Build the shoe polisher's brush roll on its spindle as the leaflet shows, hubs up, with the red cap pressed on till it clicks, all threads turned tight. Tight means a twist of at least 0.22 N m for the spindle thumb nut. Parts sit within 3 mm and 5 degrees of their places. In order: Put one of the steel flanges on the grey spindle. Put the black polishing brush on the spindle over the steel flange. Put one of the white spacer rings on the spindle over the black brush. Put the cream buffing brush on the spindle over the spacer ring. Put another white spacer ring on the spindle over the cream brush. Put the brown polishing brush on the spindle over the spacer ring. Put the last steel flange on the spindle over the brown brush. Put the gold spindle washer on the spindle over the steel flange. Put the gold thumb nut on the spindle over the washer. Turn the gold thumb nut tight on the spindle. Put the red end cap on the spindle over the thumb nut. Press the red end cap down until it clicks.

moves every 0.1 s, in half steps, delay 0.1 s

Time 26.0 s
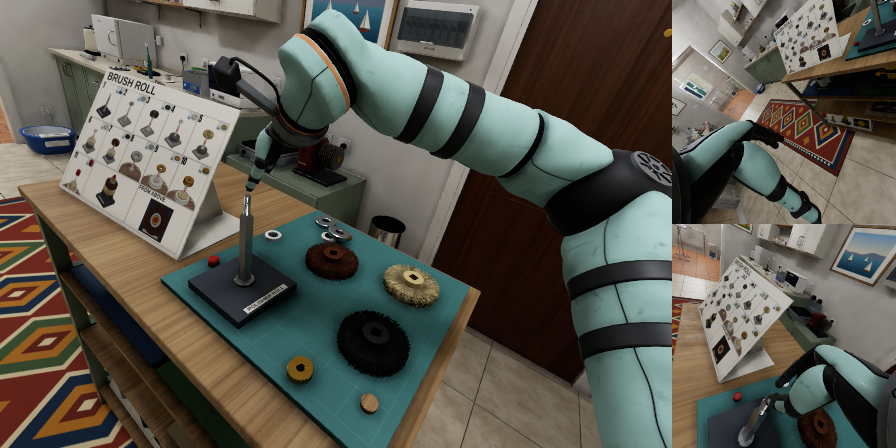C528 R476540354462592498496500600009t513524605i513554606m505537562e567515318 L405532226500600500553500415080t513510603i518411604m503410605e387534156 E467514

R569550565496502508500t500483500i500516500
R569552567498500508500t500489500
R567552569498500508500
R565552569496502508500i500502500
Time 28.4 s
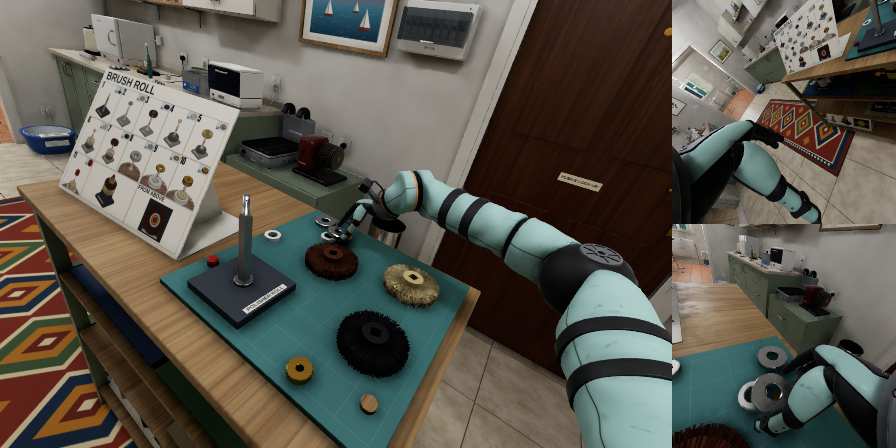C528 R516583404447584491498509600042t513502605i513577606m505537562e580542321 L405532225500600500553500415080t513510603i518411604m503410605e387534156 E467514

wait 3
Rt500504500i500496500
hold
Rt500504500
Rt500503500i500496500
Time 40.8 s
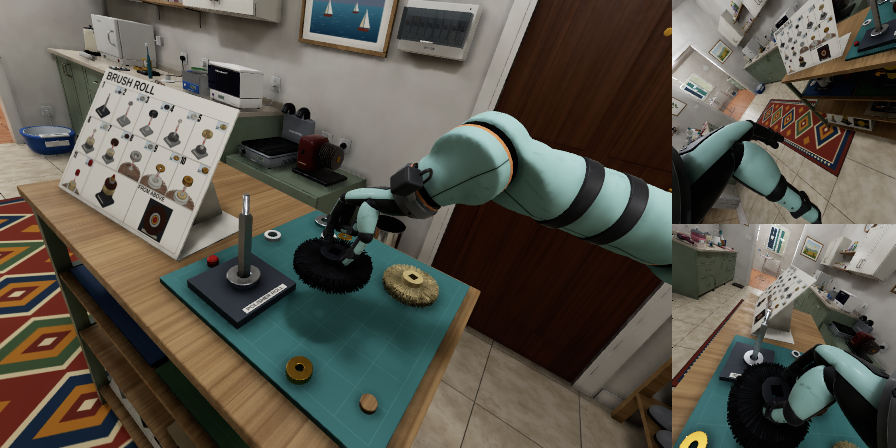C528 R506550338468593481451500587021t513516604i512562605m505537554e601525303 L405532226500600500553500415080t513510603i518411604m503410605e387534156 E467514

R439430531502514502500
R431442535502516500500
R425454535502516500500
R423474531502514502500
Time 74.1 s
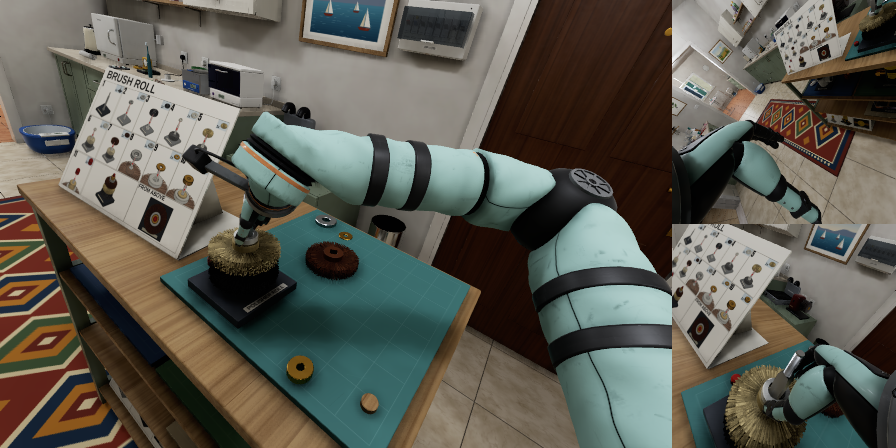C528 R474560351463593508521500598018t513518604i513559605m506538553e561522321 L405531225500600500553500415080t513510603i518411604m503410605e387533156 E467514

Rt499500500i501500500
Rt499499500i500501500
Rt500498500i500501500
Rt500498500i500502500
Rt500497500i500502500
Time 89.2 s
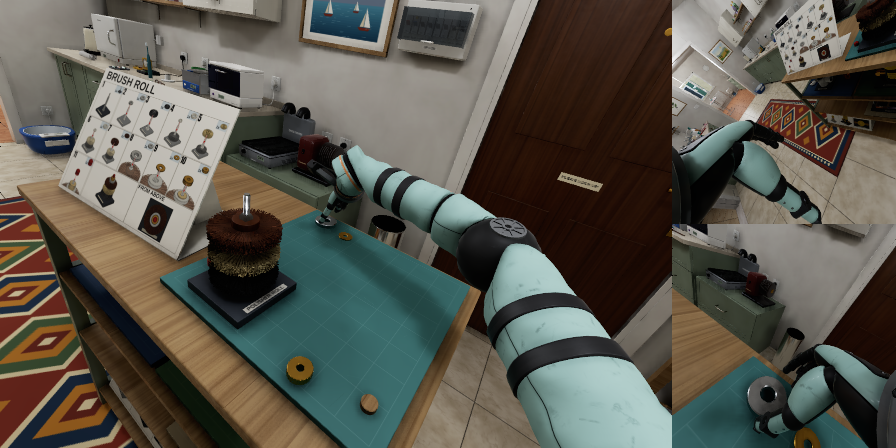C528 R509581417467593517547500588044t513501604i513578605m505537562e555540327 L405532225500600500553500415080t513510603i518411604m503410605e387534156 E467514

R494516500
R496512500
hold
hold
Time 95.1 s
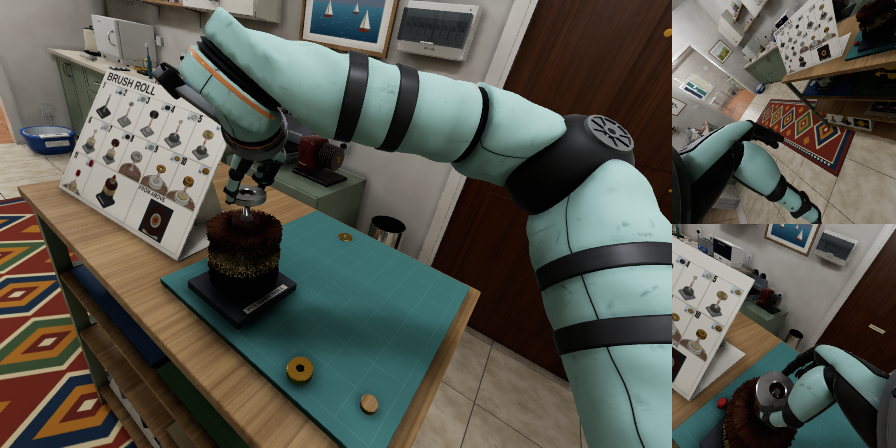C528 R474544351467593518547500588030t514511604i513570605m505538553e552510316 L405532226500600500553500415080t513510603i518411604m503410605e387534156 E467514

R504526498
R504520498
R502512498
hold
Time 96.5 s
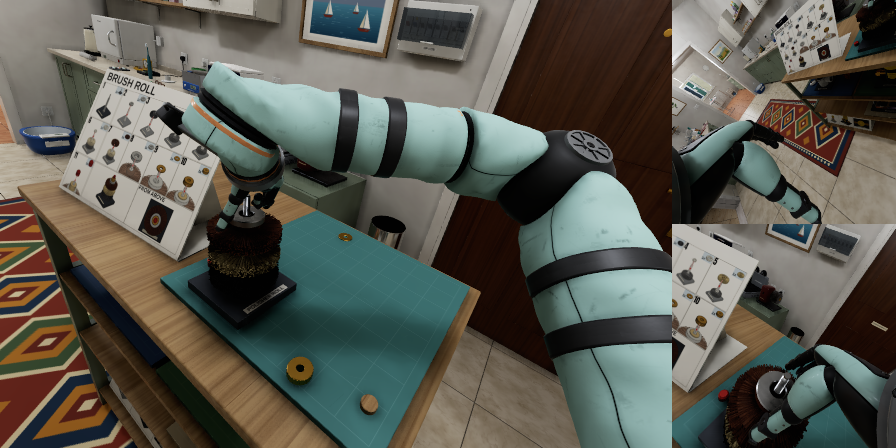C528 R474552351467593518547500588057t513492604i513586605m505537560e552513318 L405532226500600500553500415080t513510603i518411604m503410605e387534156 E467514

Ri500503499
hold
hold
hold
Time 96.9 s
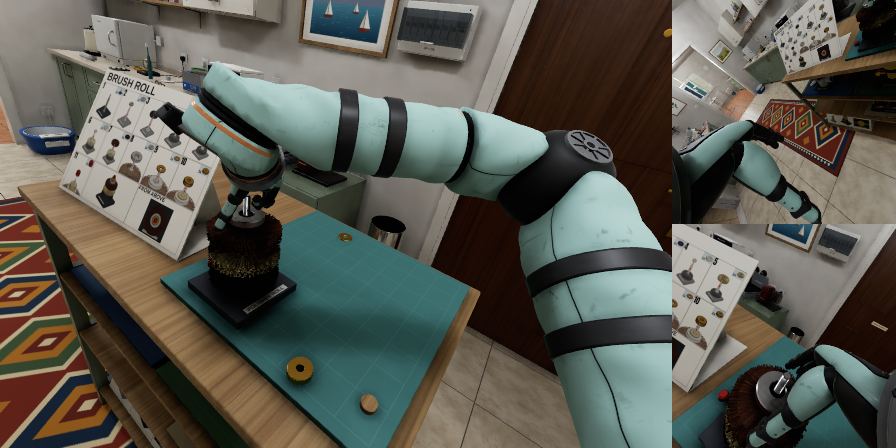C528 R474552351467593518547500588060t513490603i513588604m505536562e552513318 L405532226500600500553500415080t513510603i518411604m503410605e387534156 E467514

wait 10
R508484498t500509500i500494501
R514472497t500513497i500489496
R526472501t500515490i500488492
R540478506t500513487i500491488
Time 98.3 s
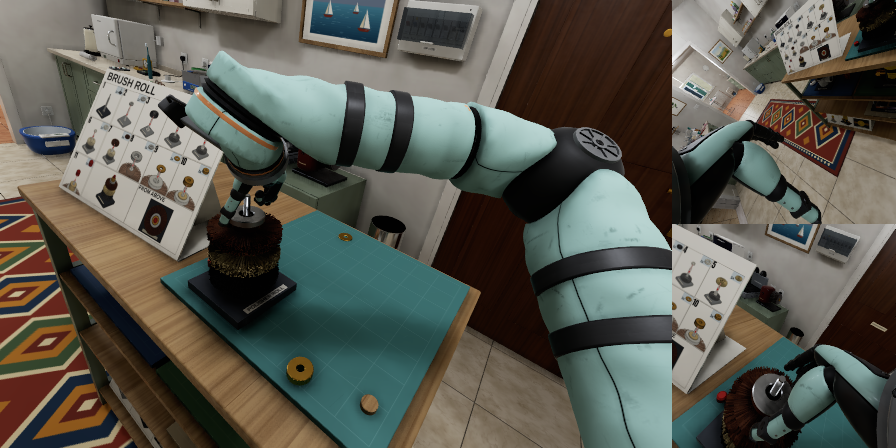C528 R475549351467593518547500588049t513497603i513581606m505536562e553512318 L405532226500600500553500415080t513510603i518411604m503410605e387534156 E467514

R559488517t500508491i500493490
R573498527t500502499i500497499m500500499
R582514540498500498500t500499500i500500498m500501500
R580528552t500500499i500501499m500501500
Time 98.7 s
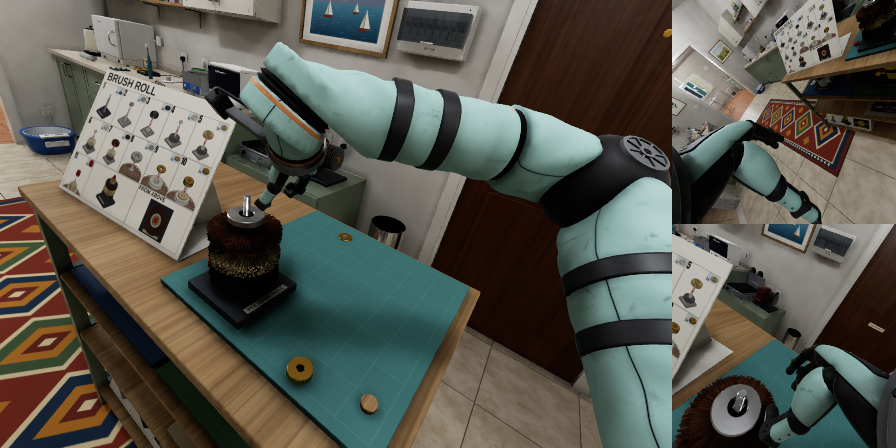C528 R486547355467593518547500588031t513510592i513570594m505536562e564512317 L405532226500600500553500415080t513510603i518411604m503410605e387534156 E467514

R571538561t500505498i500495498m500500499
R559544565t500501498i500499498m500499500
R551548568t500501500i500499500
R547550570t500506498i501494497m500500499
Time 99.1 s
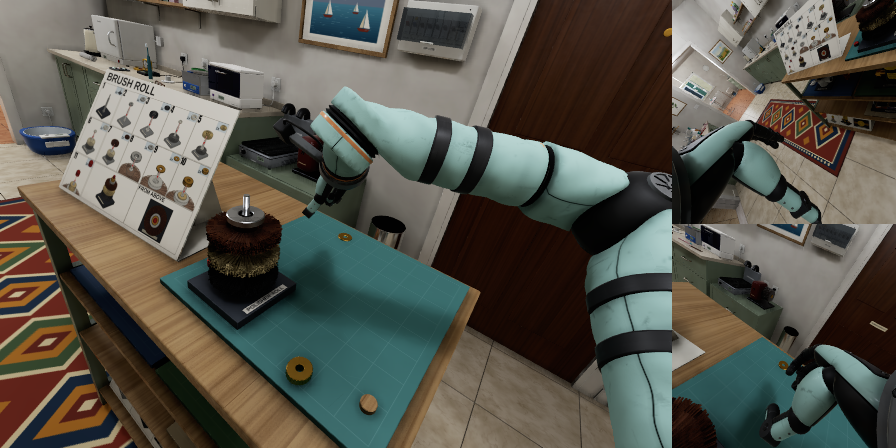C528 R501555369468593517547500588028t513512591i513567593m505537562e575519317 L405532226500600500553500415080t513510603i518411604m503410605e387534156 E467514

R545552572500500498500t500501499i500501500m500500501
R545552574t500504499i500496498m500500499
R545552574t499497500i499503500m500500501
R543550572t500497500
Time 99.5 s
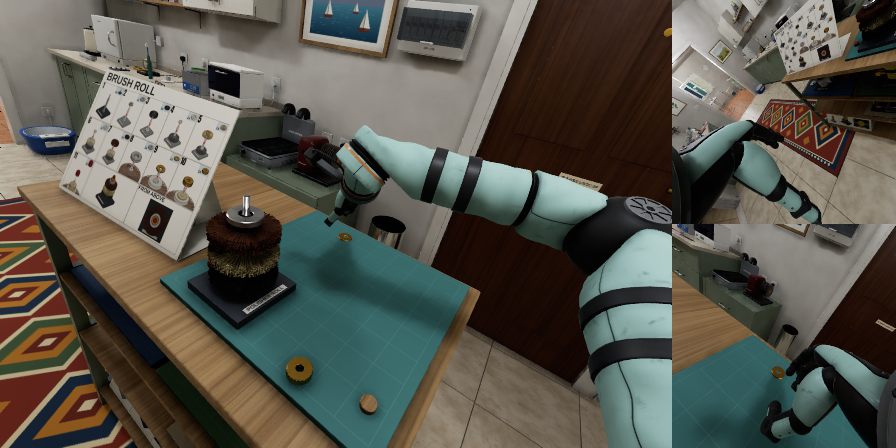C528 R510567385469594516547501588025t513514590i513566592m505536562e578526318 L405532226500600500553500415080t513510603i518411604m503410605e387534156 E467514

R541546566
R539542558
R530532545t500499500
R517520527
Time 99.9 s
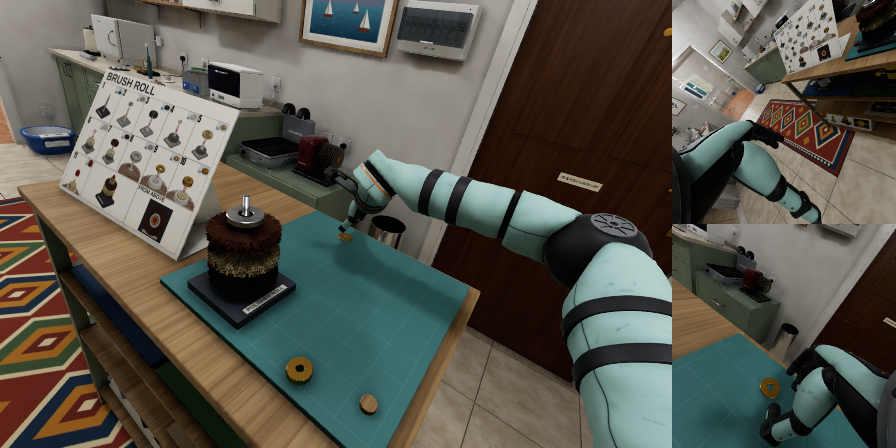C528 R519578401469594516547501588028t513511590i513568591m505536562e577532321 L405532226500600500553500415080t513510603i518411604m503410605e387534156 E467514

R507506512502500498500
R502498502
hold
hold
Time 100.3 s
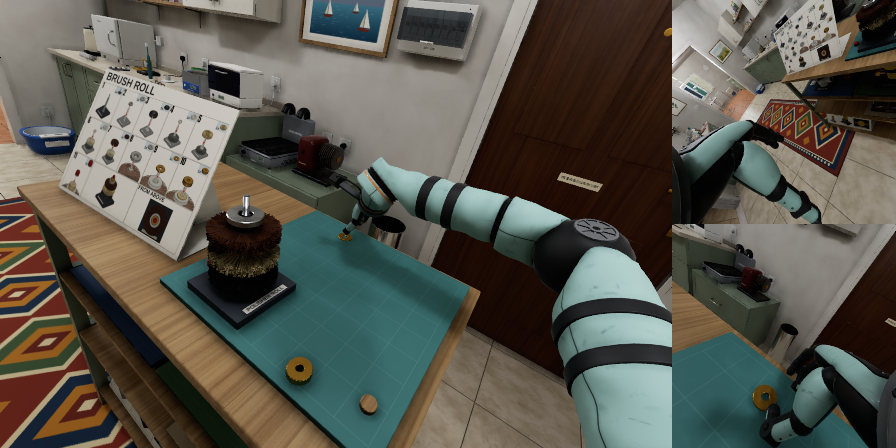C528 R521581405470594516547500588029t513511590i513568591m505536562e575534322 L405532226500600500553500415080t513510603i518411604m503410605e387534156 E467514

hold
hold
hold
R498496498
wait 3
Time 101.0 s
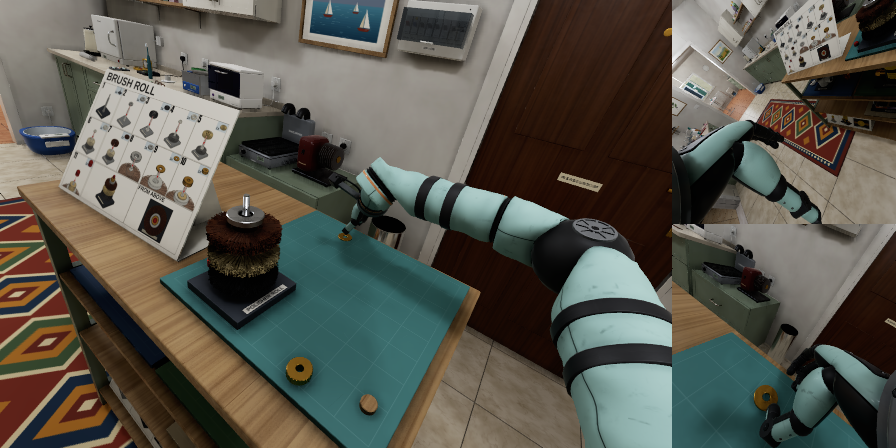C528 R521581405470594516547500588029t513511590i513568591m505536562e575534322 L405532226500600500553500415080t513510603i518411604m503410605e387534156 E467514

R498510498
R494522502
R490528504
R490528504
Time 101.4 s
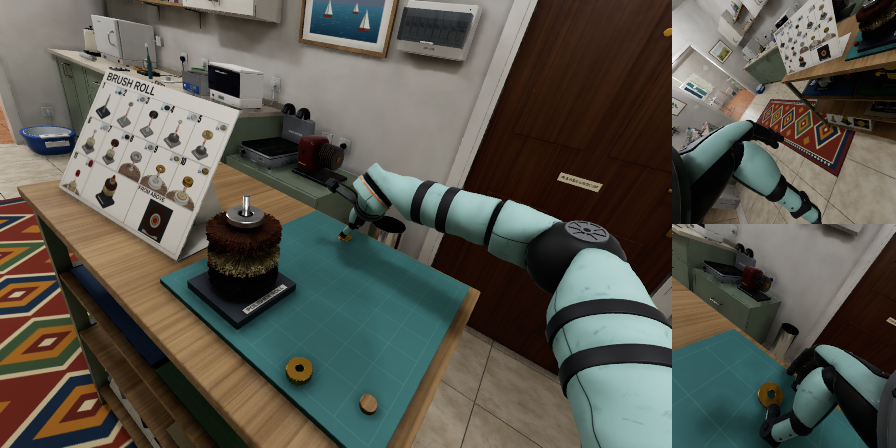C528 R520585405470594516547500588029t513511590i513568591m505536562e574536322 L405532226500600500553500415080t513510603i518411604m503410605e387534156 E467514

R494520502
R496512500
R500504498
hold
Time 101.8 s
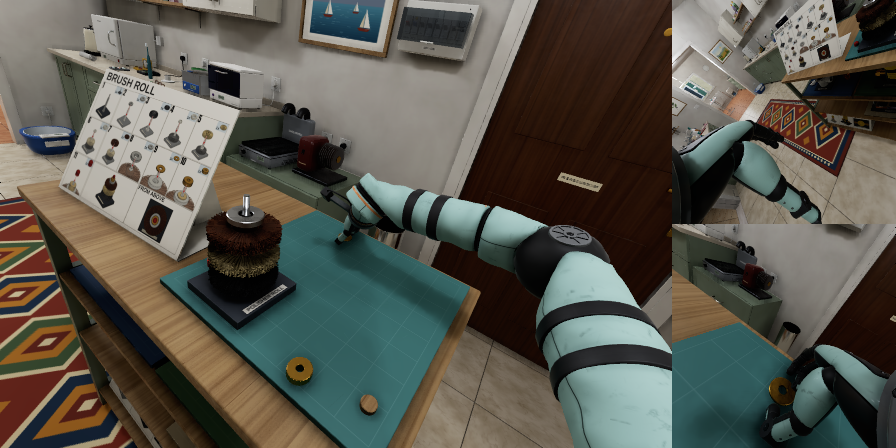C528 R518589406470594516547500588029t513511590i513568591m505536562e572538324 L405532226500600500553500415080t513510603i518411604m503410605e387534156 E467514

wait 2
Rt500505500i501495500
hold
Ri501495500
Rt500503500i500495500
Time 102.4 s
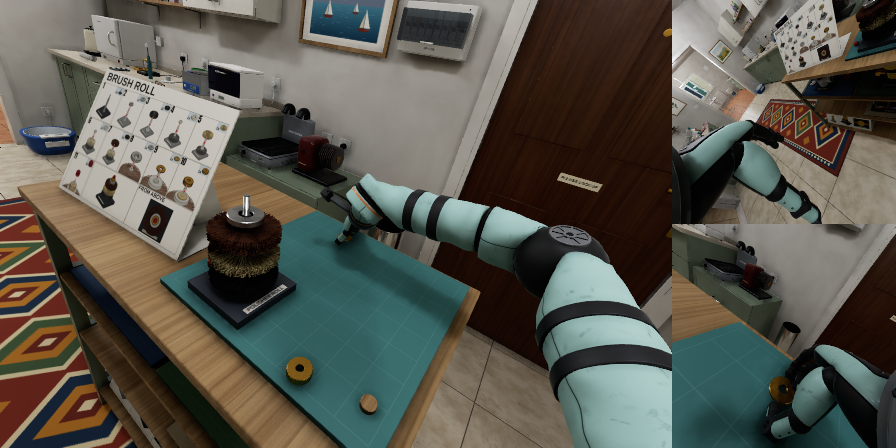C528 R518589406470594516547500588023t514514591i514564591m505536562e572538324 L405532226500600500553500415080t513510603i518411604m503410605e387534156 E467514

Ri500495500
Rt500502500i500495500
Rt500503500i501495500
Rt500503500i500501500
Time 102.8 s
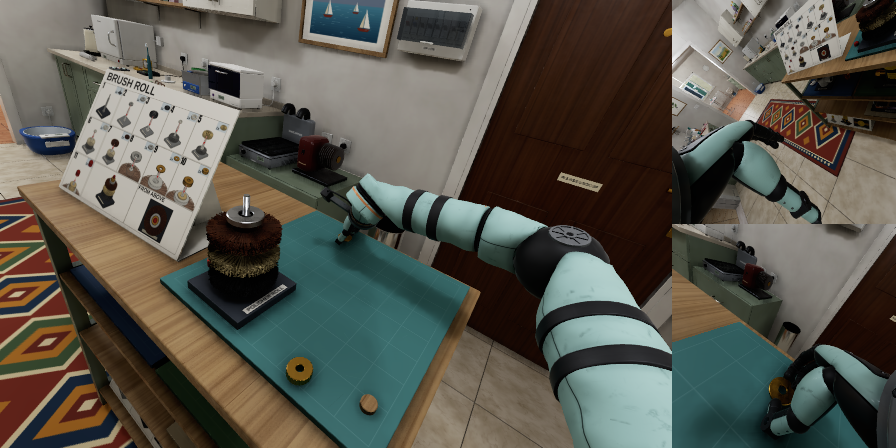C528 R518589406470594516547500588018t514517590i514558591m505536562e572538324 L405532226500600500553500415080t513510603i518411604m503410605e387534156 E467514

Rt500504500i500502500
Rt500501499i500498499
Rt500503499i501494499m500500498
Rt500505499i501492498m500500497
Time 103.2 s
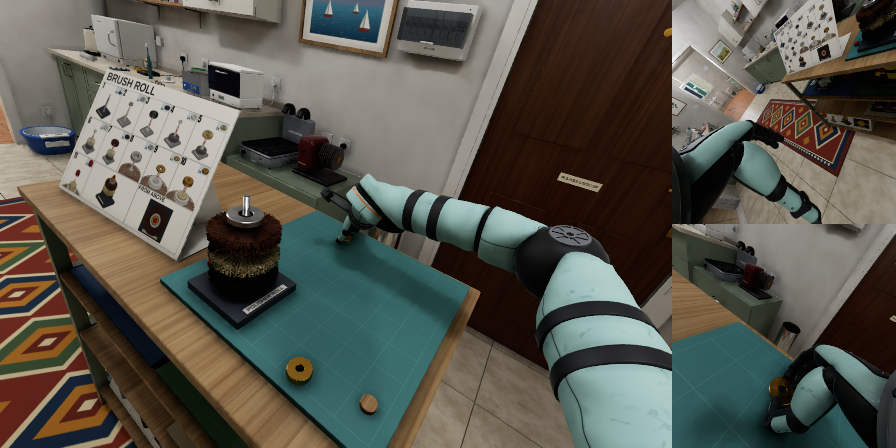C528 R518589406470594516547500588016t514519590i514558591m505536562e572538324 L405532226500600500553500415080t513510603i518411604m503410605e387534156 E467514

R500494498t500504499i501494498
R500488498m500500497
R500480498t500502499i500497499
R500476496m500500497
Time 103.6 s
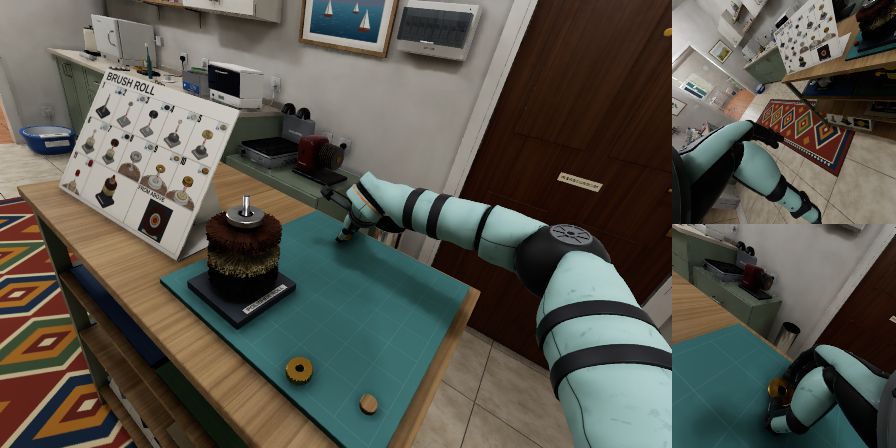C528 R518588406470594516547500588016t514519591i514558592m505537559e572538323 L405532226500600500553500415080t513510603i518411604m503410605e387534156 E467514

R491470486
R477462469
R464456456498500500500
R458450450i501496499
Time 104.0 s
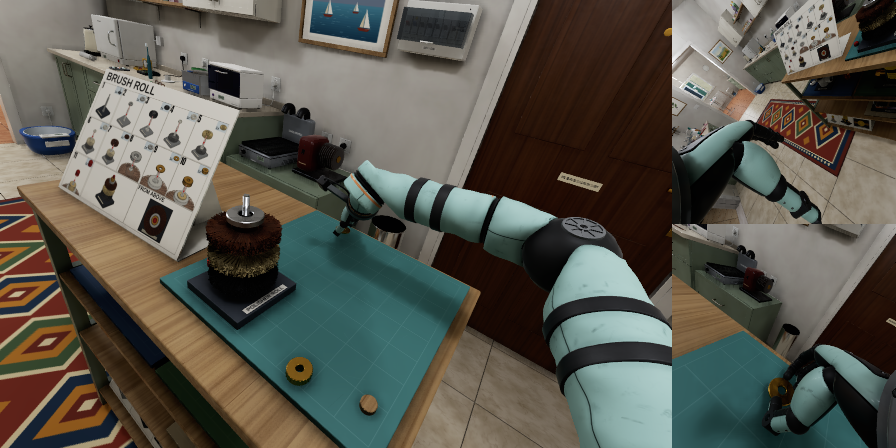C528 R515581402470594517547500588016t514519591i514558592m505537556e573535323 L405532226500600500553500415080t513510603i518411604m503410605e387534155 E467514

R456446448i501495498m500501499
R458444448500500500500t500503498
R460442448t500504498i501494497m500501498
R460442450m500500498
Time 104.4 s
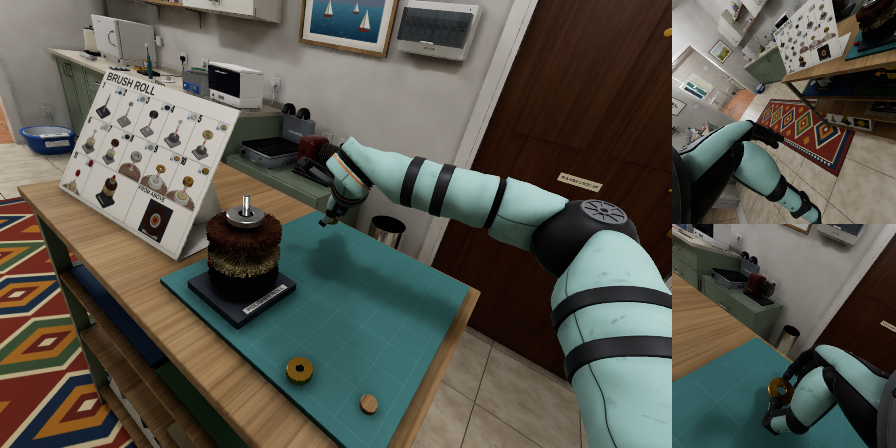C528 R506570390470594517547500588016t514519591i514558592m505537555e572529321 L405532226500600500553500415080t513510603i518411604m503410605e387534156 E467514

R460442450t499505498i501493497
R460442450m500500498
R462442450
R460442450t500504498i501494498
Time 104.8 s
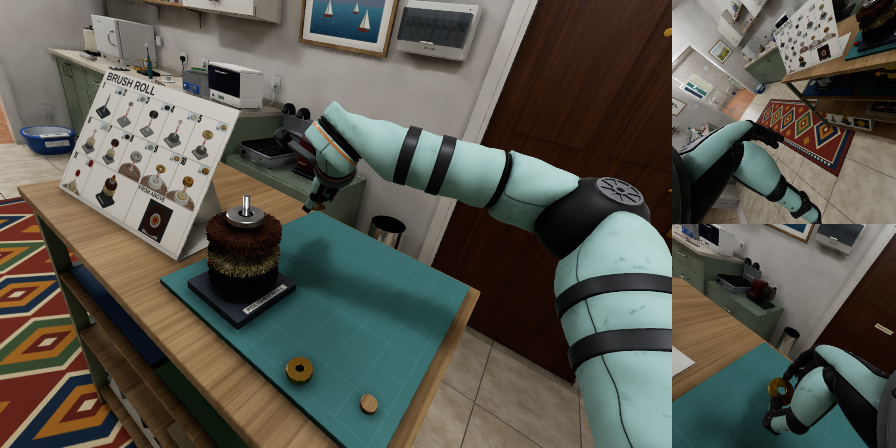C528 R497558379470594516547500588016t514519591i514558592m505538553e569522320 L405532226500600500553500415080t513510603i518411604m503410605e387534156 E467514

R458444448i501493498
R458448446i501494498
R456454446t500502498i501496498
R451460444t499501499m500500502
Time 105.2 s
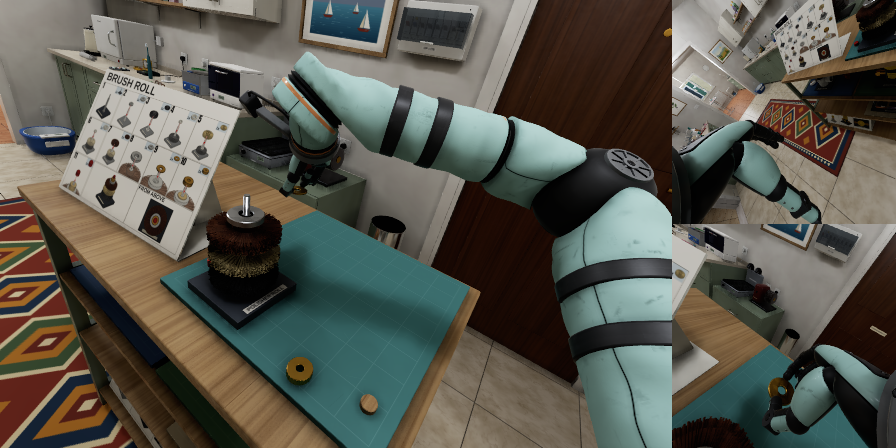C528 R488547368470594516547500588016t514519591i514558592m505538552e563515318 L405532226500600500553500415080t513510603i518411604m503410605e387534156 E467514

R447470444
R445482444m500500503
R452492452i500496499
R464500464
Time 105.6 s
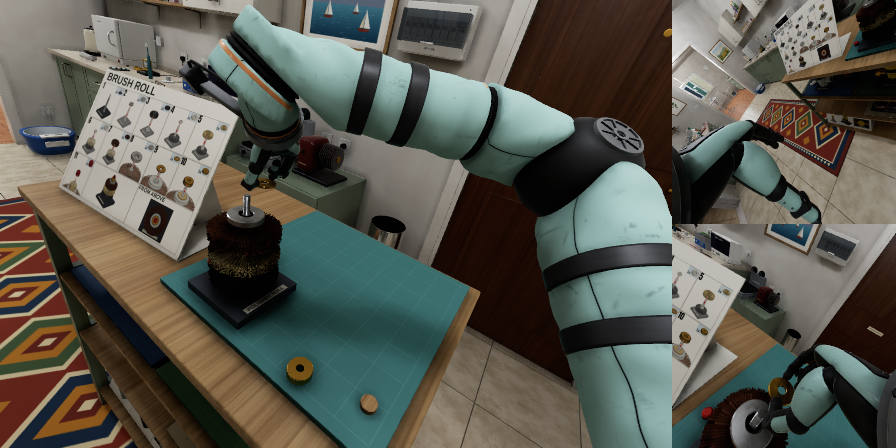C528 R477542355470594516547500588016t514519591i515558592m505538555e554509316 L405532226500600500553500415080t513510603i518411604m503410605e387534156 E467514

R481502479
R496500492
R502498498
hold
hold
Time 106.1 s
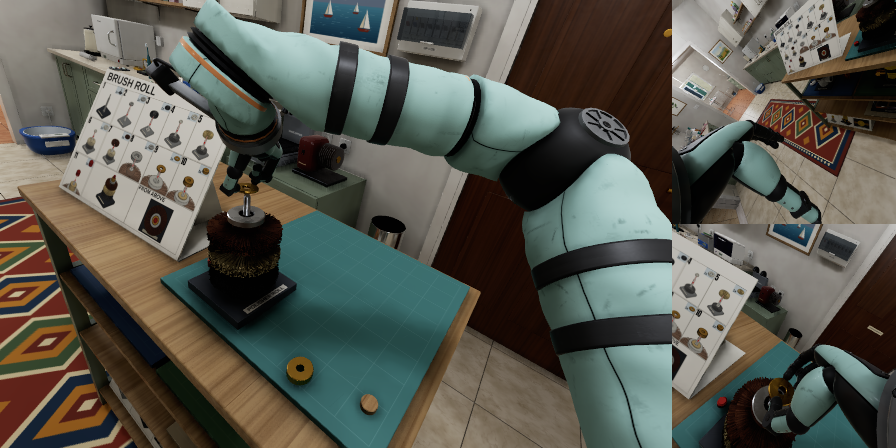C528 R473543351470594516547500588016t514519591i514558592m505538556e549508316 L405532226500600500553500415080t513510603i518411604m503410605e387534156 E467514

hold
hold
R506498500
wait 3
R502502500
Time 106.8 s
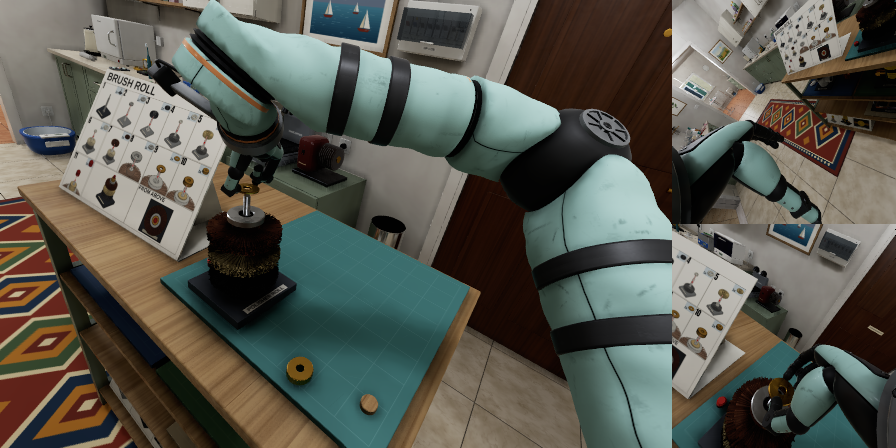C528 R473543351470594516547500588016t514519591i514558592m505538556e550508316 L405532226500600500553500415080t513510603i518411604m503410605e387534156 E467514

R504508500
R504510500
R504506500
R502508500
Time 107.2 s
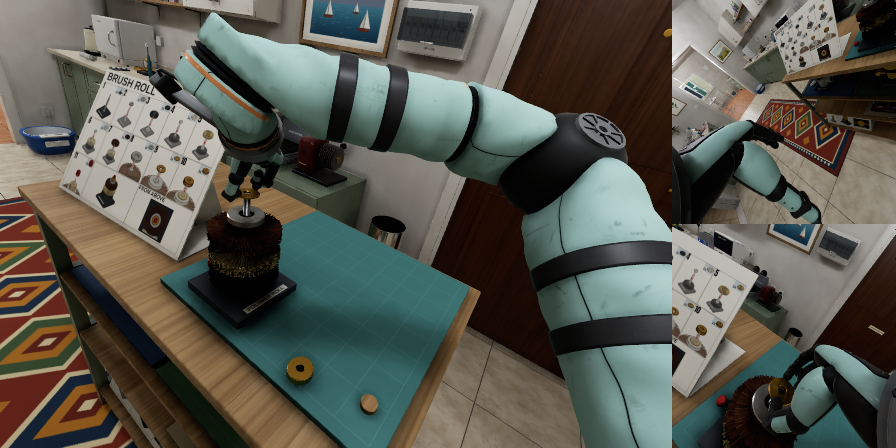C528 R473545352470594516547500588016t514519591i514558592m505538556e550509316 L405532226500600500553500415080t513510603i518411604m503410605e387534156 E467514

R502512498
R502520498
R504528500
R504526500
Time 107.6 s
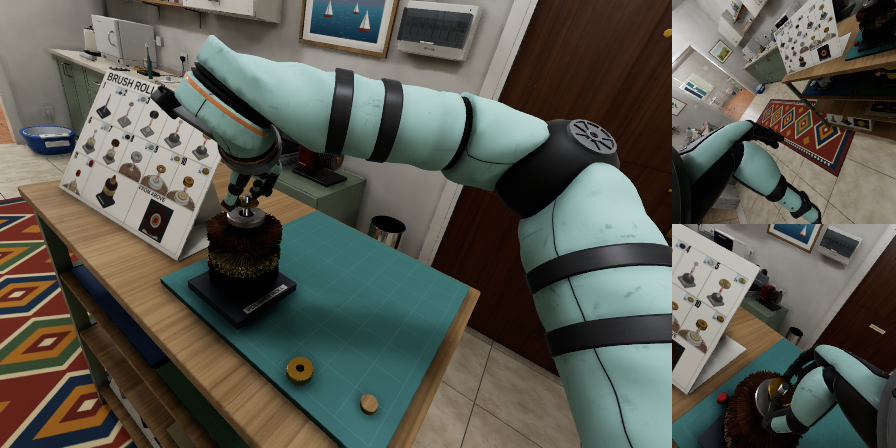C528 R473549352470594516547500588016t514519591i514558592m505538556e550511317 L405532226500600500553500415080t513510603i518411604m503410605e387534156 E467514

R502516498
R502506498
hold
hold
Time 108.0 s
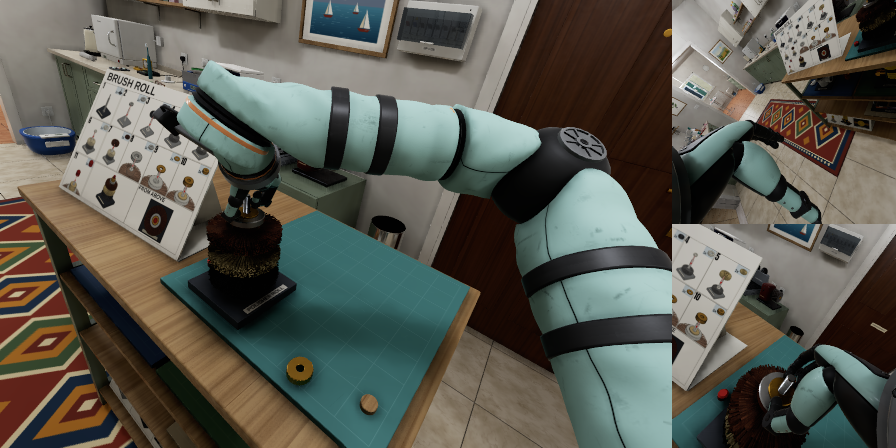C528 R473552352470594516547500588016t514519591i514558592m505538556e550512318 L405532226500600500553500415080t513510603i518411604m503410605e387534156 E467514

Rt500502499i501495498
Ri501496499
Rt500501500i500499500
Rt500499500i500501500
Rt499498500i499502500
Rt499497500i499502500
Rt499497500i499503500
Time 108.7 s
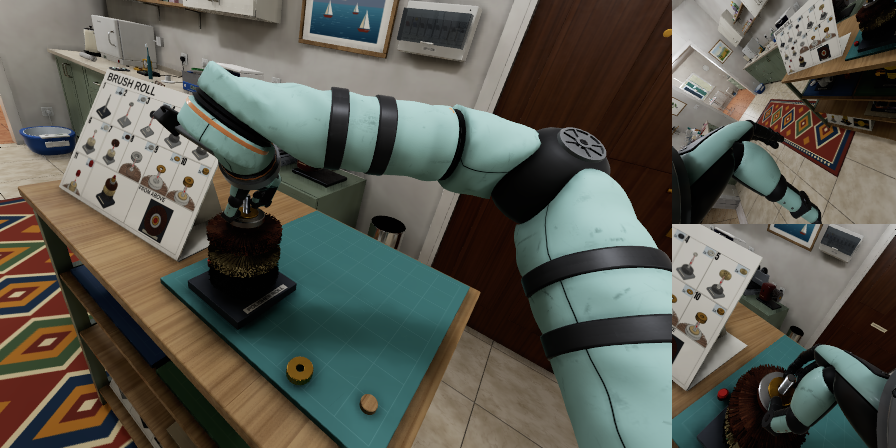C528 R473552352470594516547500588017t514518591i514558592m505538556e550513318 L405532226500600500553500415080t513510603i518411604m503410605e387534156 E467514

Rt499493500i499508500m500500501
Rt499492500i499510500m500499504
Rt498492500i499509500
Rt499494500i499506500m500499504
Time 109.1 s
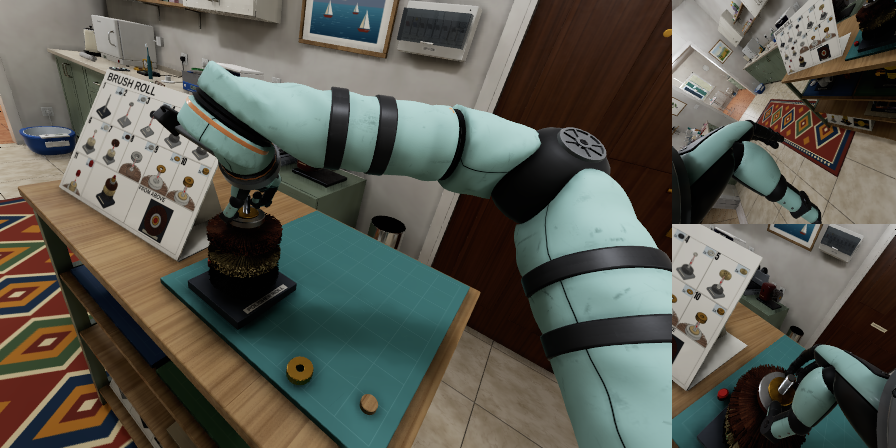C528 R473552352470594516547500588026t513513590i513565591m505537557e550513318 L405532226500600500553500415080t513510603i518411604m503410605e387534156 E467514

R502496500i500501500m500500503
R502482500i500498500
R502464498t500502499i500497500
R502456496t500504500m500500501
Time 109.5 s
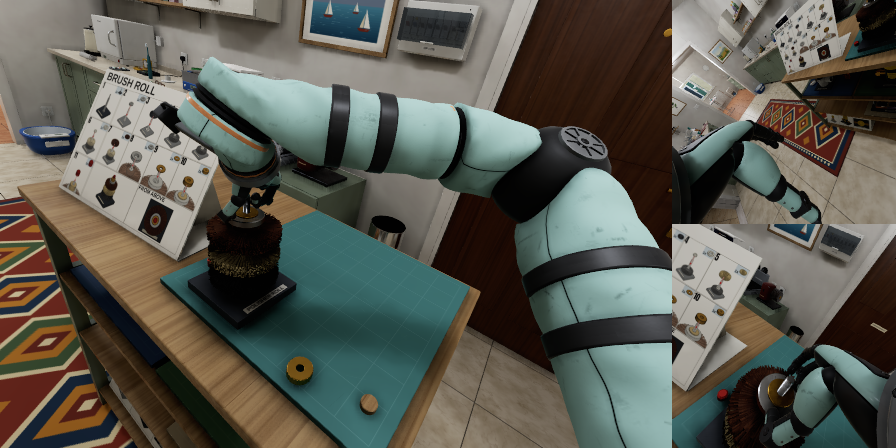C528 R473551352470594516547500588033t512508591i513569591m505536561e550512318 L405532226500600500553500415080t513510603i518411604m503410605e387534156 E467514

R504462498t501504500
R504478500
R502492500
hold
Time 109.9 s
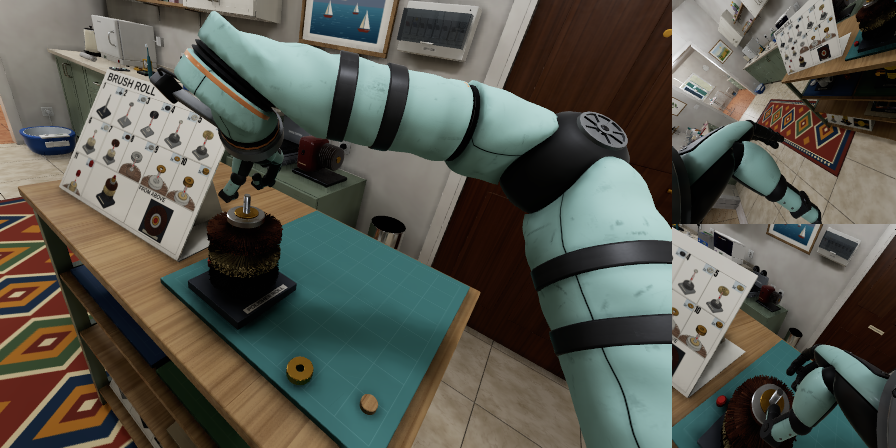C528 R473544352470594516547500588028t513511591i513567591m505536562e550509316 L405532226500600500553500415080t513510603i518411604m503410605e387534156 E467514

hold
hold
Rt500499502i499502504
Rt502493510i499509511
Rt501485512i500517512
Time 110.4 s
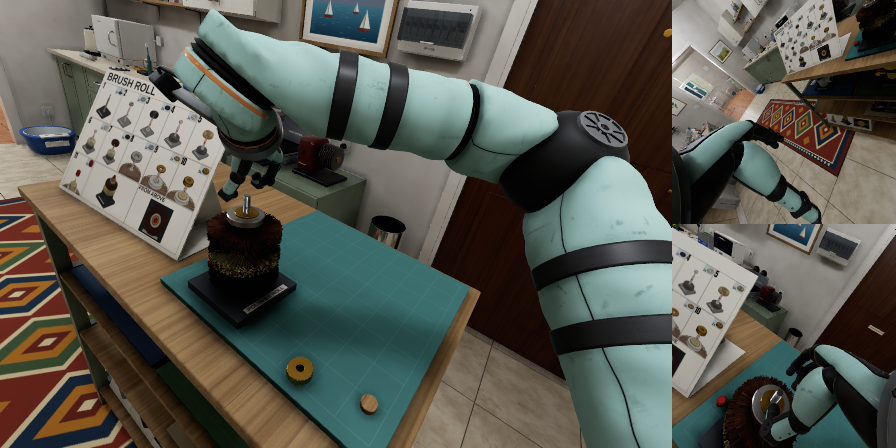C528 R473544352470594516547500588029t513511592i512569594m505536562e550509316 L405532226500600500553500415080t513510603i518411604m503410605e387534156 E467514

Rt500481509i501518507
Rt500485504
Rt500493501
Rt499497499
